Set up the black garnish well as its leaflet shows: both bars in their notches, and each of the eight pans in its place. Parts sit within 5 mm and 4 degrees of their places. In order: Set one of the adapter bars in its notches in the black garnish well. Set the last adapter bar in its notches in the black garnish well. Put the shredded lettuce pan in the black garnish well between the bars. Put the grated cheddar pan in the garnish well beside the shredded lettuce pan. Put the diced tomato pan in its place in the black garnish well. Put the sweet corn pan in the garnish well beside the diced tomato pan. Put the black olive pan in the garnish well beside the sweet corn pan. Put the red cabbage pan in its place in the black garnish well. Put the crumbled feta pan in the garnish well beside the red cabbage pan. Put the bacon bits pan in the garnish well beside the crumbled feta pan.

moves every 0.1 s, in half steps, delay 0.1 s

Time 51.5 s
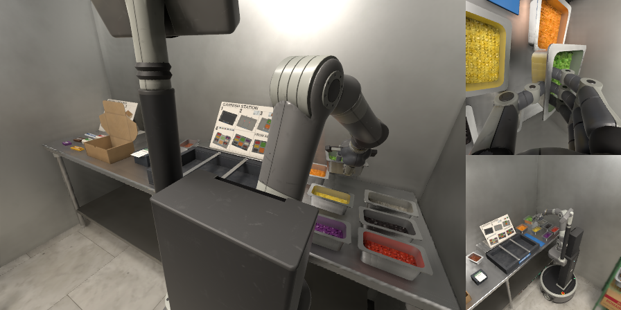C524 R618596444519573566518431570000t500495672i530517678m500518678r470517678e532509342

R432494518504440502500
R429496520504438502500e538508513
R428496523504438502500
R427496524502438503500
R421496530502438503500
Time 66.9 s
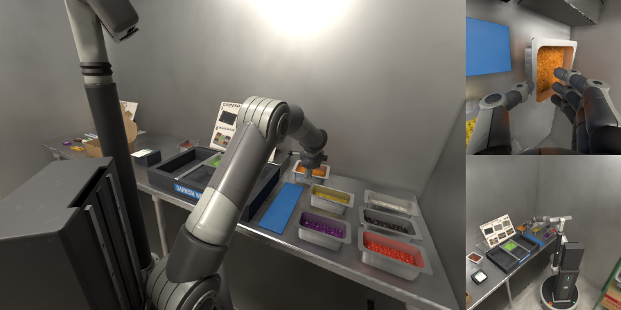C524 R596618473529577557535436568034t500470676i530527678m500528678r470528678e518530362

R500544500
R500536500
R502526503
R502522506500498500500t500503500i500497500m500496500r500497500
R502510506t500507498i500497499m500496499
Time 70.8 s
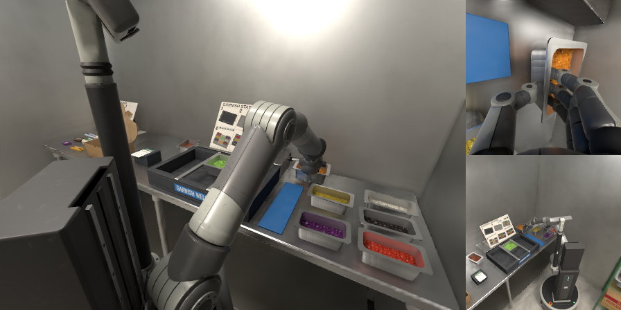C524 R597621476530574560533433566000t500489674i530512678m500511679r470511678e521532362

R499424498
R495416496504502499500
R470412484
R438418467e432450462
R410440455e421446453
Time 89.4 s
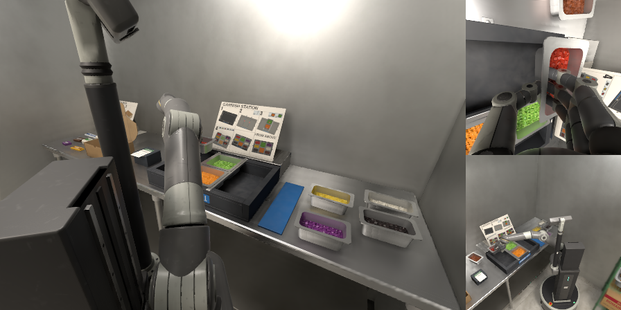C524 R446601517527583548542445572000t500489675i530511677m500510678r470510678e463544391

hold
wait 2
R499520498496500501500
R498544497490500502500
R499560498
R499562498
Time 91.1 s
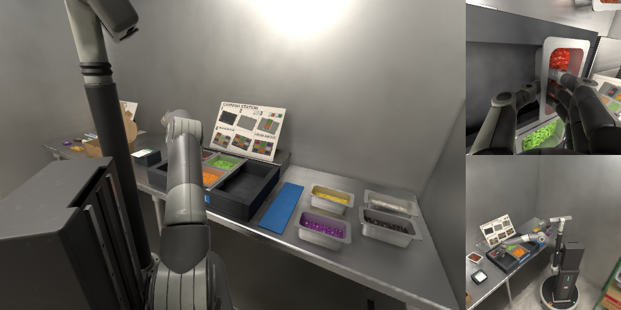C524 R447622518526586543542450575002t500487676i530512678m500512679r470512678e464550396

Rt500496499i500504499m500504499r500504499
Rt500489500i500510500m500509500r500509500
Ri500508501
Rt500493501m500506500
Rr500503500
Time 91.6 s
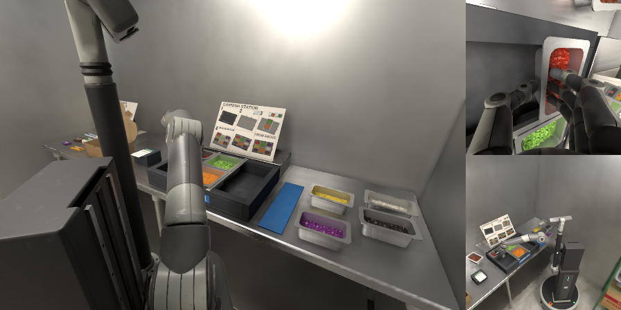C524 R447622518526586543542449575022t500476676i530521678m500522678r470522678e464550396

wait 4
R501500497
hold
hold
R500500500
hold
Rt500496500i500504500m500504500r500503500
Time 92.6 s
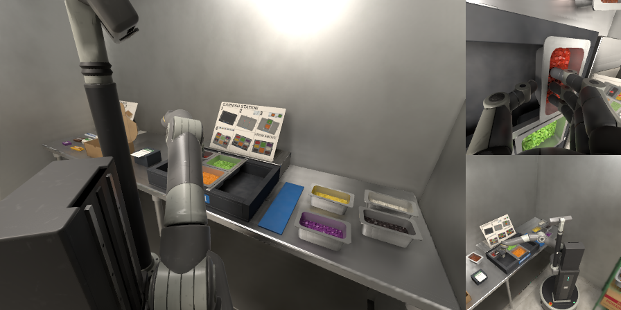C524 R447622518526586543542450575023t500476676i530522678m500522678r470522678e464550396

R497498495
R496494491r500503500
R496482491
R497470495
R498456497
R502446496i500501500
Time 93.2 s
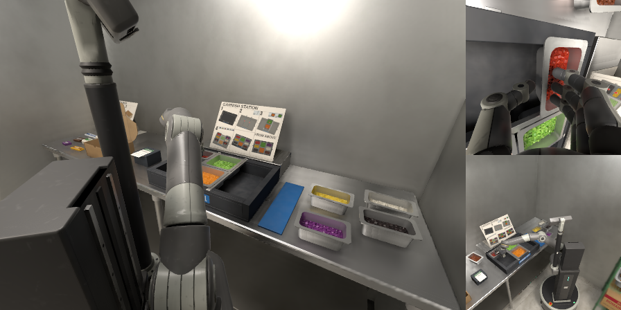C524 R446618516526586543542449575030t500472676i530525678m500526678r470526678e463547394

R520444486502500499500
R541450474504500499500
R568466458504500499500
R588482444504500499500
R600494438506502498500
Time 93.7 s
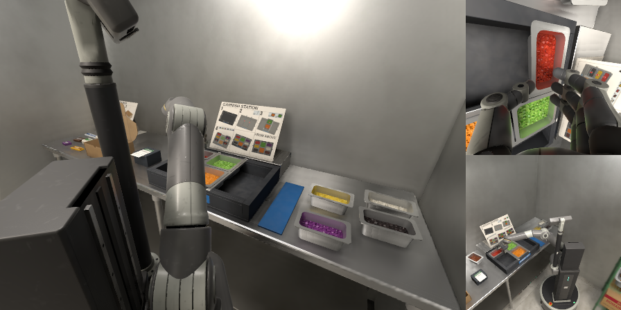C524 R457606509527585546542447574030t500472676i530526678m500526678r470526678e472533382

R605496434506502498500
R604500433504500499500
R607500433503500498500
R607500433505502497500
R605500434504502499500
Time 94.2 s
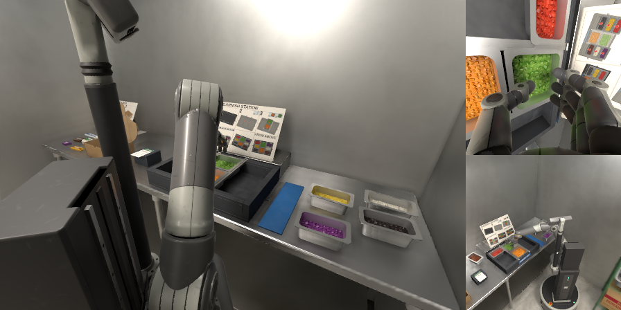C524 R486605491529581551541441570030t500472676i530526678m500526678r470526678e482518360

R607500433504502499500
R610500434503502498500
R605500434
R607500436502502499500
R610500434
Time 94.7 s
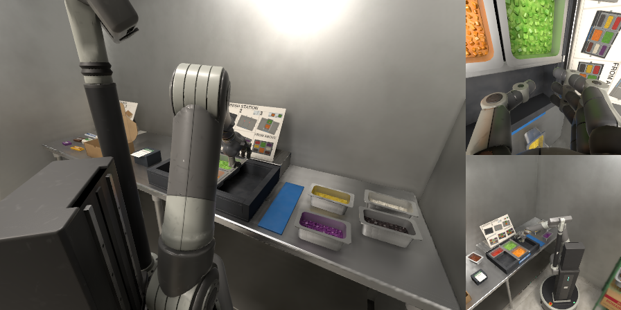C524 R516605472530578554541438567030t500472676i530526678m500526678r470526678e486512343

R607500433
R607500433
R607500436
R607498436
R608500435
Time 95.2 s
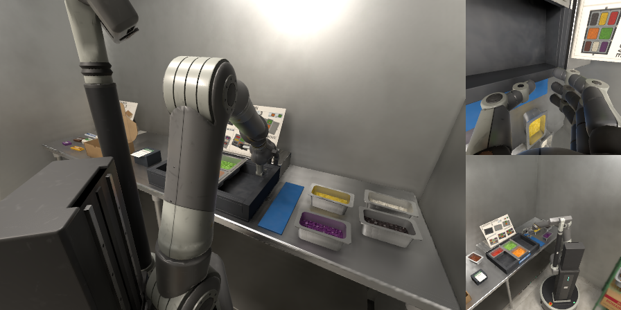C524 R545605454531578555541437566030t500472676i530526678m500526678r470526678e488510333

R608500435497502499500
R607500436
R605500434496502501500
R609500432
R608506435496500501500
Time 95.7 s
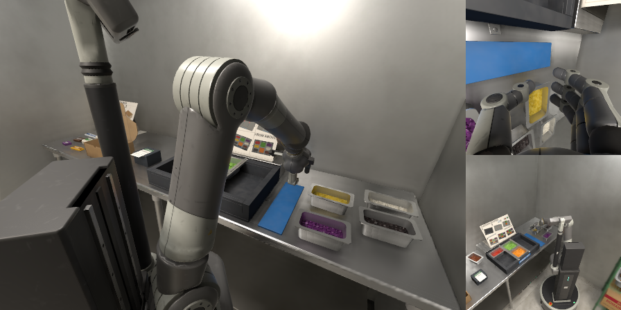C524 R575605435531579552542439567030t500472676i530526678m500526678r470526678e496511330

R605518437496500501500
R584530449496500501500
R560540463
R531540481499502498500
R510538493499502498500
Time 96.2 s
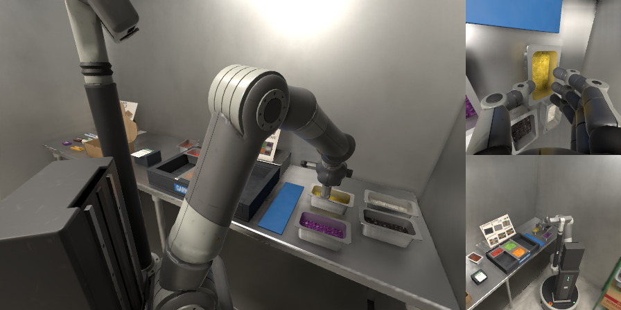C524 R598612421530581550543442569030t500472676i530526678m500526678r470526678e508515330

R500524500
R498508501
hold
hold
hold
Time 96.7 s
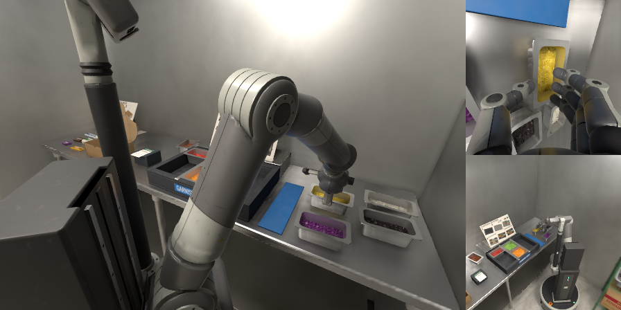C524 R598617421531581549543442569030t500472676i530526678m500526678r470526678e509515330

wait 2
R502520499
R503538501
R503544501501500502500
R501536502
R502528503500500500500
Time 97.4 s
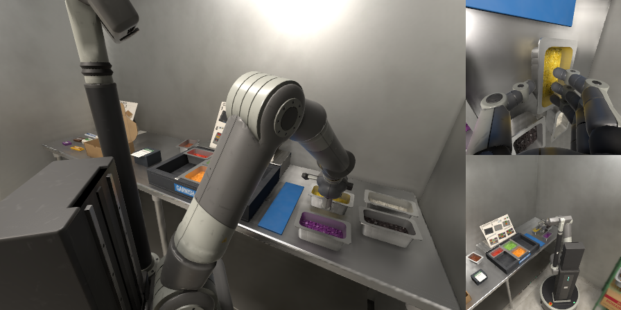C524 R598624421531581550543442569030t500472676i530526678m500526678r470526678e514517331

R502522506t500503500i500496500m500497500r500497500
R502512506t500507498i500497499m500497499r500497499
R502502503t500503500i500497500m500497500r500497500
Rt500507498i500496499m500496499r500496499
Rt500515495i500492498m500492498r500492498
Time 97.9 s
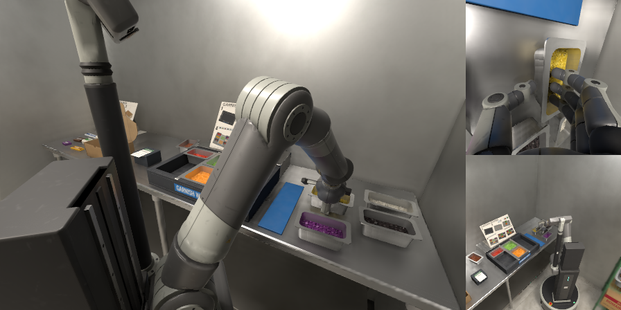C524 R599628423531581550543442569023t500476675i530523678m500523678r470523678e516518332

Rt500498501i500500501m500500501r500500501
Rt500500502i500498501m500498501r500498501
Rt500499503i500498501m500498501r500498501
Ri500496500m500496500r500496500
Rt500504500i500495500m500496500r500495500
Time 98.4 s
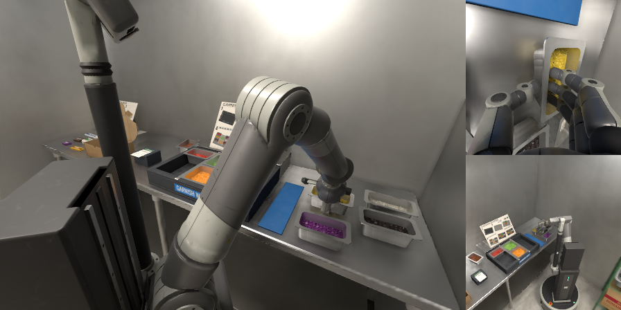C524 R599628423531581550543442569013t500481676i530518678m500518678r470518678e516518332

Rt500505500i500496500m500496500r500495500
Rt500505500i500495500m500496500r500495500
Rt500504500i500495500m500496500r500495500
Rt500505500i500495500m500496500r500499500
Rt500501500i500499500m500501500r500499500
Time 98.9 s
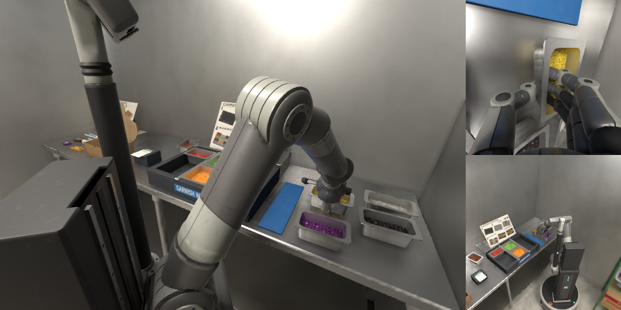C524 R599628423531581549543442569001t500488675i530512678m500512678r470512678e516518332

Rt500510495i500495497m500495498r500494497
Rt500520489i500489495m500489495r500488495
Rt500527484i500484492m500485493r500484492
Rt500525486i500485493r500484493
Rm500486494
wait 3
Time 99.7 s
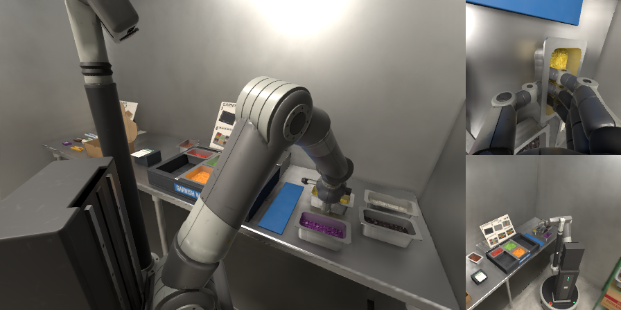C524 R599628423530582549543442569000t500490674i530511677m500511677r470511677e516518333

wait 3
R501492502500500500500
R501486502
R501474504500500500500
R501466504
R502452503
R502440499
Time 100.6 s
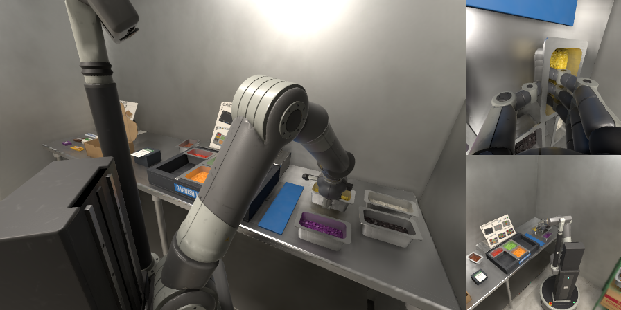C524 R599622424530582548543443570000t500490674i530511677m500511677r470511677e513517333

R499424498
R491414504
R456418518
R419430534500498500500
R391456543
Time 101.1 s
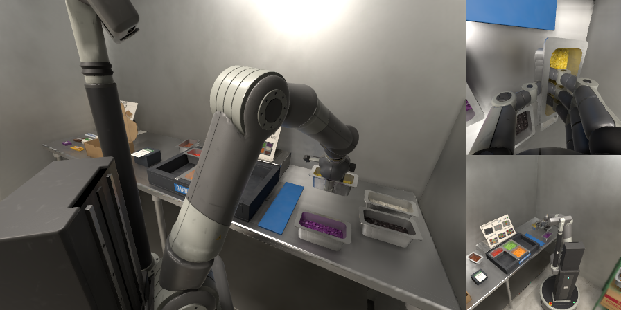C524 R590600427530582549543443570000t500490674i530511677m500511677r470510677e501512330

R384480546
R382496548
R380498549
R380498549
R380496549498498501500
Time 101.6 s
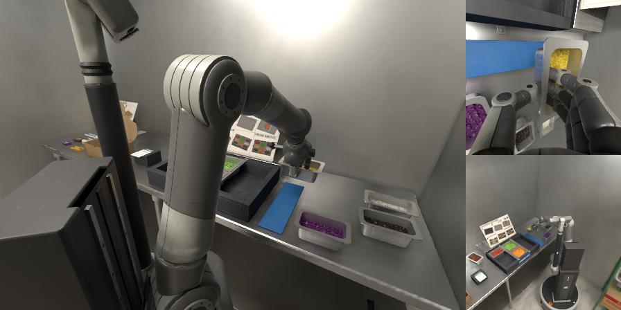C524 R558598441530582548543443570000t500490674i530511677m500511677r470510677e486509329

R382498548
R382498548
R379498547
R379498547501498502500
R382498548
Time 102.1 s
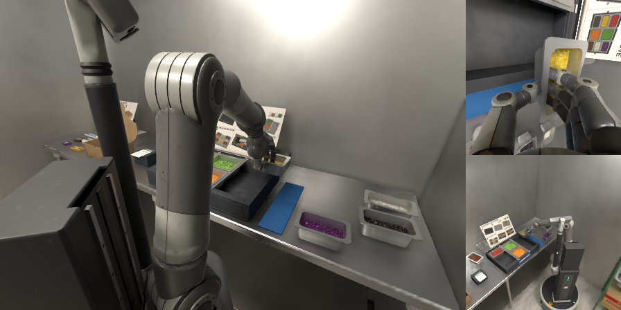C524 R525598455529583548543444571000t500490674i530511677m500511677r470510677e482509331

R382498548
R380496549
R379498547
R382498548502498499500
R382498548
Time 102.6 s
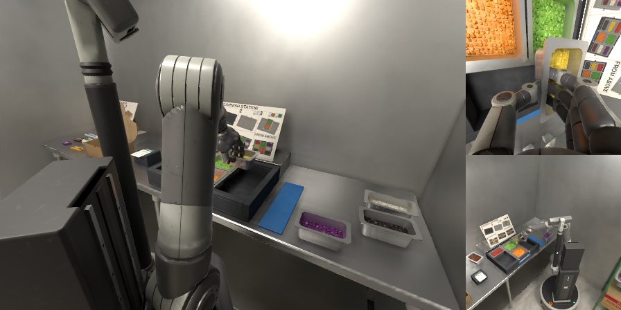C524 R495598467528583548543445571000t500490674i530511677m500511677r470510677e483511341

R382498548501498502500
R382498548
R382498548
R379498547502498499500t500523488i500484493m500486494
R381498546
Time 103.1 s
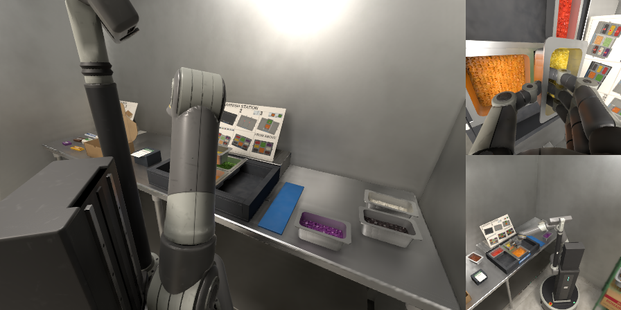C524 R463598481527584547542445572000t500490674i530511677m500511677r470510677e479519361

R385498545
R399498541
R420500531
R446506520
R467512513
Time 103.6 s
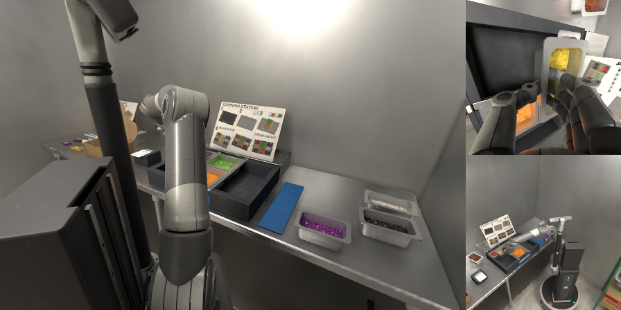C524 R436599492528584547542445572000t500489674i530510677m500511677r470511677e468529377

R485508506
hold
hold
hold
hold
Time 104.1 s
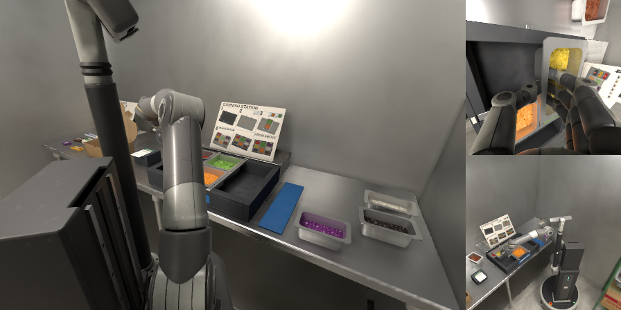C524 R433601493527583548542445572000t500489674i530510677m500511677r470511677e467530378

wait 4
R501498497
hold
hold
hold
R498520497496500501500e507510514
R497544495492502503500e509518523
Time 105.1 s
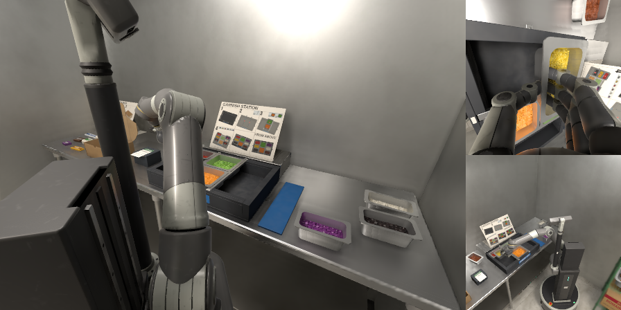C524 R432602492527584547542446573000t500489674i530510677m500511677r470511677e468531379

R499562498e504516519
R499562498498500501500e500512514
R502552499
R502542503
R502530503
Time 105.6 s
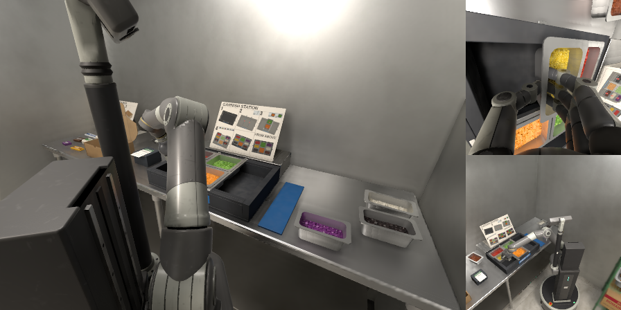C524 R432618493526586544543449574000t500489675i530510677m500511677r470511677e469535384

R501520502
R503512501
R504508502t500518491i500489495m500490495r500489495
Rt500506498i500496499m500496499r500496499
Rt500499500i500501500m500501500r500501500
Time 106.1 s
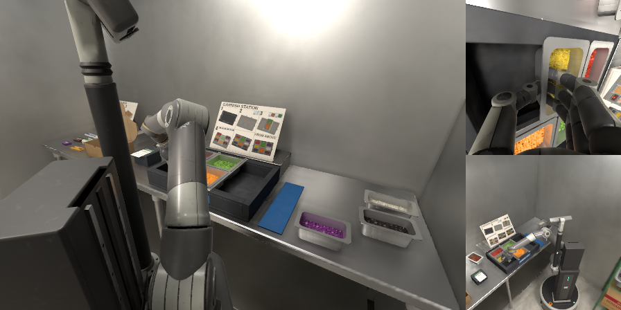C524 R433622494526586544543449574000t500489675i530511678m500511677r470511678e469536385

R500500500t500498500i500502500m500502500r500502500
Rt500497500i500503500m500503500r500503500
Rt500496500i500504500m500504500r500504500
Rt500489500i500509500m500509500r500508500
Rt500489500m500507500r500507500
Rt500493500r500505500
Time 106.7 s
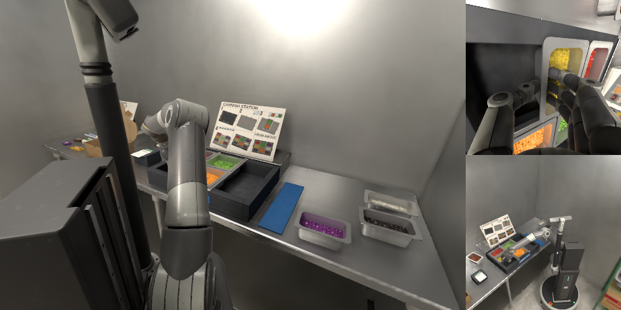C524 R433622494526586544543449574018t500479675i530519678m500520677r470519678e469536385

Rr500503500
Rt500499500m500501500
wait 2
R498498497t500496500i500504500m500504500r500504500
R496494491
R496482491
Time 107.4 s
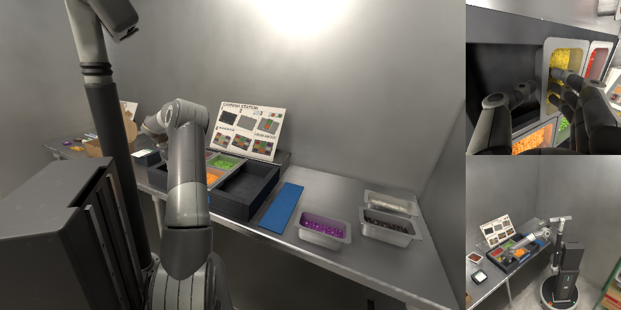C524 R432622493526586544543449574027t500474675i530524678m500524678r470525678e469535384

R498470494r500501500
R498458497
R502446496i500501500m500501500
R520444486
R543450475502500499500
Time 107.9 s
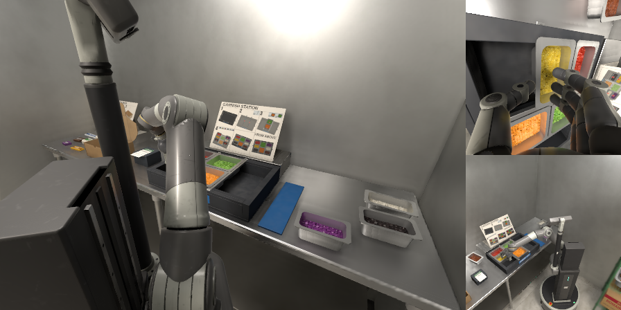C524 R434610491526586544543449574030t500472675i530526678m500526678r470526678e470531380

R576466459503500498500
R601482442504500499500
R614492436506500498500t500499501
R614498436505498497500
R611500435503500498500
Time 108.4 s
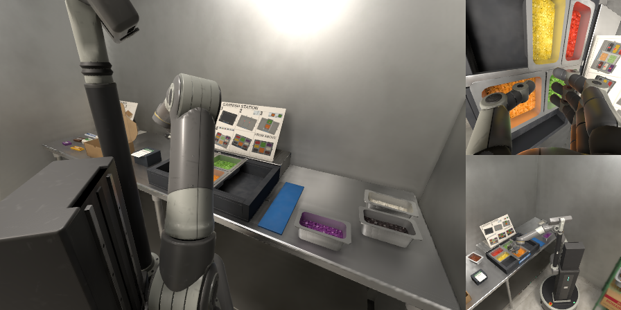C524 R460605476528583549541444572032t500471676i530526678m500526678r470526678e480516357

R614500436503500498500
R614500436503500498500
R614500436503500498500
R612500437503500498500
R614500436
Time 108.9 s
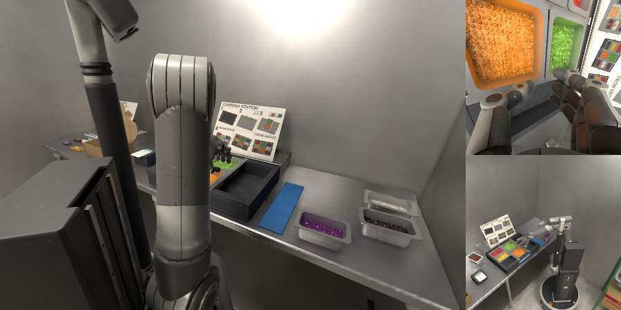C524 R492605458529580553539440569032t500471676i530526678m500526678r470526678e478509331

R615500438501500497500
R615500438503500498500
R614500436503500498500
R614498436
R613500439502500499500
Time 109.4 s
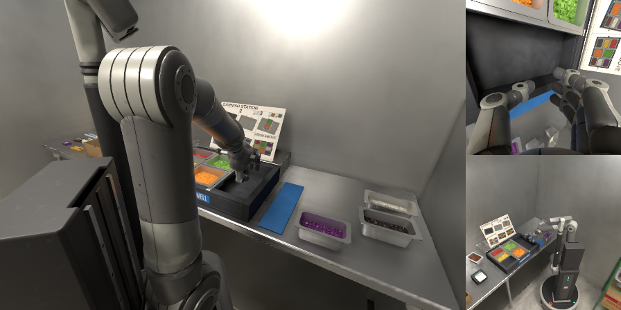C524 R523605440530578555538437568032t500471676i530526678m500526678r470526678e472508318

R613500439
R614500436
R614500436499498498500
R614500436
R614500436
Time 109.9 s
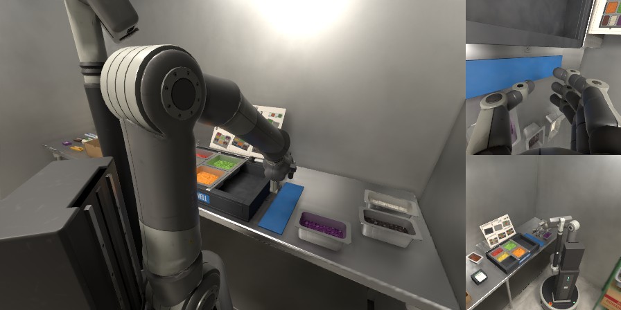C524 R558605421530577556537437568032t500471676i530526678m500526678r470526678e476508316

R615500438
R615500438
R615502438497498499500
R615500438
R615500438497500499500
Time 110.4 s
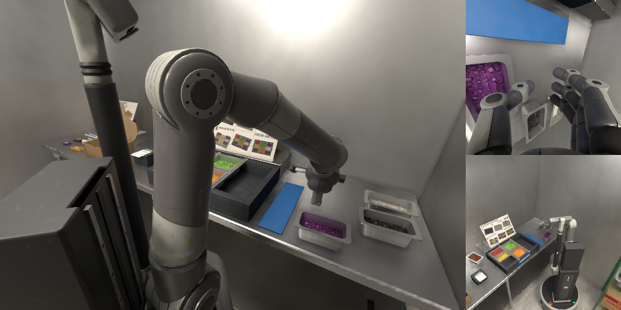C524 R586605405529578555537438569032t500471676i530526678m500526678r470526678e487509325

R614500436497500499500
R612500437496500501500
R613502439
R613510439498500501500
R607520440498500501500
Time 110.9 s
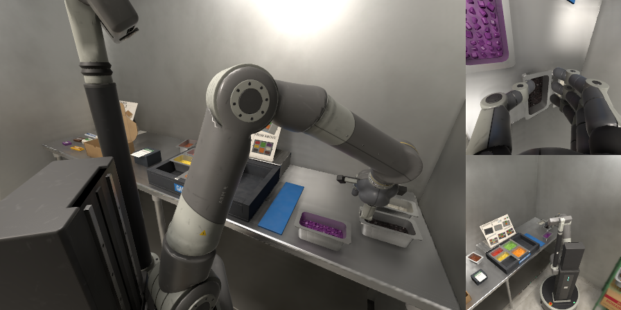C524 R618606387527580553537440571032t500471676i530526678m500526678r470526678e508515335

R586530452497500499500e573536525
R559538466
R529540485
R508538494
R498522501
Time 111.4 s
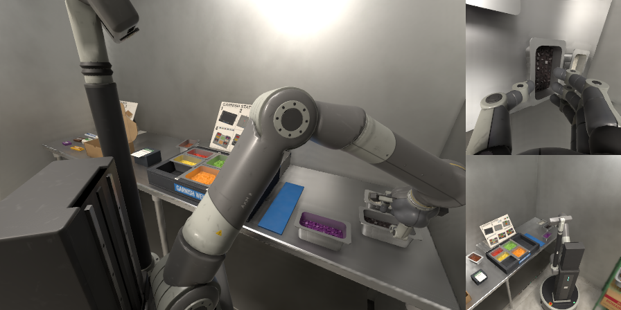C524 R632616379527581552537441572032t500471676i530526678m500526678r470526678e522523339

hold
hold
R499498498498500501500
R500500500
hold
